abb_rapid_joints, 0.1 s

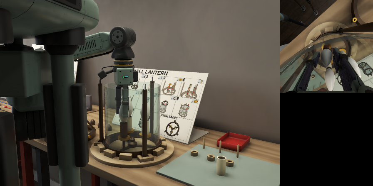R joints -31 106 57 130 56 102 142, 456 -189 155, 1 0 -100, 94 35 1, 40. Torso joints 607. Base. Camera -378 -348 367, 98 12 -18, 12 -99 0
MoveAbsJ [-31.3,106.2,57.3,130.5,56.2,102.3,142.0], vmax, fine, tool0;
g_MoveTo 39.9;
Set_torso [607.4];
Set_base [0.0,0.0,0.0];

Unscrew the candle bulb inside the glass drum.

g_MoveTo 29.0;
Set_base [-0.2,0.0,0.0];
